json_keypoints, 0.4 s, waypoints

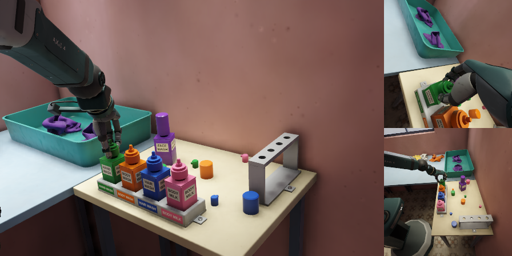R 507 307 913, 0 1 -100, 84 54 1, 30, tips 14 24 124, 24 68 125, 7 69 124. Base. Camera 8 -395 1269, 71 61 -35, 63 -78 -7
{"arm": {"points": [507.1, 305.9, 1032.8, 486.4, 293.1, 912.7, 528.5, 320.1, 913.0], "thumb": [13.9, 23.6, 124.2], "index": [24.5, 68.4, 125.5], "middle": [6.7, 69.0, 124.4]}, "base": [0.0, 0.0, 0.000]}

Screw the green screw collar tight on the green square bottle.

{"arm": {"points": [502.2, 241.3, 1013.8, 489.2, 304.7, 911.2, 524.5, 302.3, 911.4], "thumb": [16.6, 36.8, 121.4], "index": [23.4, 61.3, 123.7], "middle": [6.6, 64.0, 123.2]}, "base": [0.1, 0.0, 0.000]}
